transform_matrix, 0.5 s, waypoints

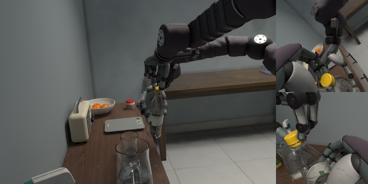R 626 0 1021, -49 53 -69, 65 75 12, 49, tips 17 9 140, 20 73 141, 3 74 140, -12 71 136, -28 68 120. L 602 14 1124, 24 -8 -97, -75 62 -24, 22, tips 15 -22 140, 24 -61 140, 5 -58 139, -9 -36 57, -23 -36 51. Camera 115 723 1358, 61 -74 -27, -78 -62 -6
right matrix: -0.585 0.645 -0.492 0.626 0.388 0.755 0.529 0.000 0.712 0.119 -0.692 1.021; gripper: 0.049; thumb: 0.017 0.009 0.140; index: 0.020 0.073 0.141; middle: 0.003 0.074 0.140; ring: -0.012 0.071 0.136; little: -0.028 0.068 0.120
left matrix: -0.618 -0.750 0.237 0.602 -0.781 0.618 -0.083 0.014 -0.084 -0.236 -0.968 1.124; gripper: 0.022; thumb: 0.015 -0.022 0.140; index: 0.024 -0.061 0.140; middle: 0.005 -0.058 0.139; ring: -0.009 -0.036 0.057; little: -0.023 -0.036 0.051

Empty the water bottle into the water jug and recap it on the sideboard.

right matrix: -0.585 0.645 -0.492 0.626 0.387 0.755 0.529 0.001 0.713 0.118 -0.692 1.022; gripper: 0.035; thumb: 0.018 0.042 0.133; index: 0.020 0.053 0.136; middle: 0.004 0.063 0.138; ring: -0.012 0.068 0.135; little: -0.028 0.069 0.120
left matrix: -0.610 -0.759 0.228 0.602 -0.789 0.609 -0.082 0.014 -0.077 -0.230 -0.970 1.122; gripper: 0.027; thumb: 0.015 -0.018 0.140; index: 0.024 -0.064 0.140; middle: 0.005 -0.061 0.140; little: -0.023 -0.035 0.052
